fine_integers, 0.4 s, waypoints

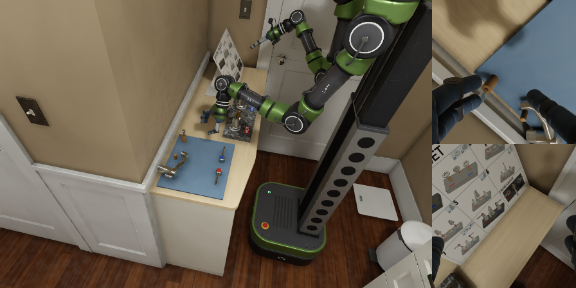R 390 -467 317, 46 -45 -77, -71 -71 0, 126, tips 0 -75 146, 12 74 147, -12 74 147. L 563 99 130, 47 -2 -88, -60 73 -33, 48, tips 0 33 145, 12 -32 147, -12 -32 147. Base. Camera 333 1028 988, 13 -69 -71, -97 -24 5
39032,-46669,31710,25237,-10426,9189,12610,0,-7486,14559,1151,7366,14673,-1151,7366,14673,56270,9897,13034,-9849,24979,-2702,4807,0,3320,14537,1152,-3188,14695,-1151,-3204,14655,0,0,0

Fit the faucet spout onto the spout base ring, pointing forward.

39051,-46647,31708,25225,-10419,9188,12610,0,-7483,14560,1152,7360,14675,-1151,7360,14675,62206,25989,9756,-14652,20312,289,4816,0,3244,14564,1151,-3162,14694,-1152,-3242,14716,5,-13,-1
